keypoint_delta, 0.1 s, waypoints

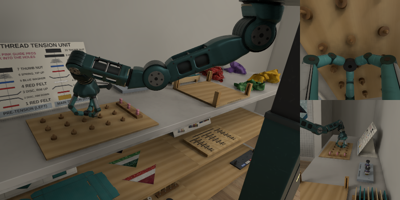R -220 408 789, -1 100 0, -11 0 -99, 25, tips 0 -21 135, 18 10 136, -17 10 135. Base. Camera 431, 3 37 93, 100 -9 0

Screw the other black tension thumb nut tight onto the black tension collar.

R524428502454496490457496519t500505497i492495495m507496496 B500500500
